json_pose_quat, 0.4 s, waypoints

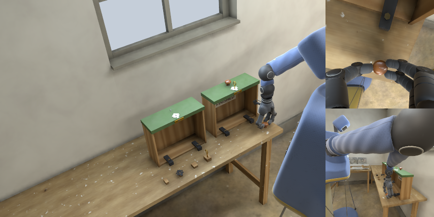R 522 -391 35, 0 0 -100, -4 -100 0, 27, tips 0 -27 158, 15 23 160, -15 22 160. Base. Camera -236 947 1268, 65 -50 -57, -68 -72 -15
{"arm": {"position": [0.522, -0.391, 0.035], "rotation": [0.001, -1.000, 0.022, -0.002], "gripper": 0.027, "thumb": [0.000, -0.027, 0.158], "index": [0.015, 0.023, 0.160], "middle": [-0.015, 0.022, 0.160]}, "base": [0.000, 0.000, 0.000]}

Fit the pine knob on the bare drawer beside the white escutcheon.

{"arm": {"position": [0.523, -0.391, 0.125], "rotation": [-0.001, -1.000, -0.008, -0.002], "gripper": 0.011, "thumb": [0.000, -0.009, 0.149], "index": [0.015, 0.008, 0.153], "middle": [-0.015, 0.006, 0.152]}}
